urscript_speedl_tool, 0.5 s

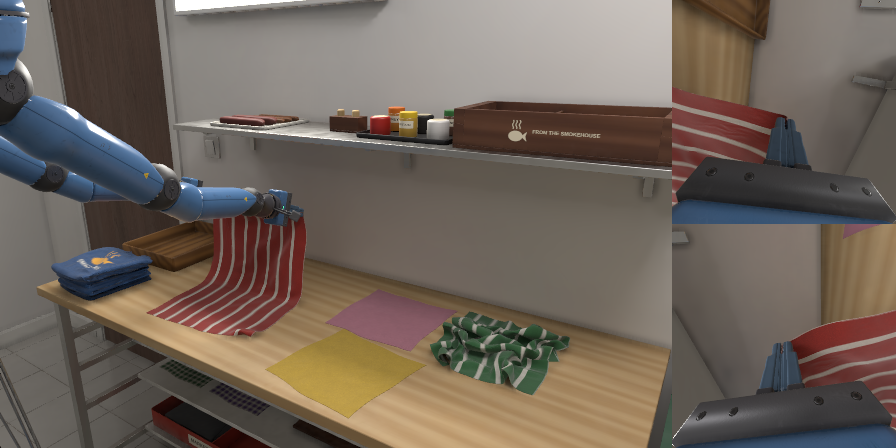R -120 445 1528, 49 36 79, -18 93 -31, 2. L -411 446 1709, 50 36 79, 20 -93 30, 2. Base. Camera 724, -1 30 95, 100 2 0

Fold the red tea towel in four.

speedl(in_tool([0.000, 0.000, 0.000, 0.00, 0.00, 0.00]), a=5) # right
rq_move(240) # right
speedl(in_tool([0.000, 0.000, 0.000, 0.00, 0.00, 0.00]), a=5) # left
rq_move(255) # left
set_base([0.091, 0.000, 0.000])
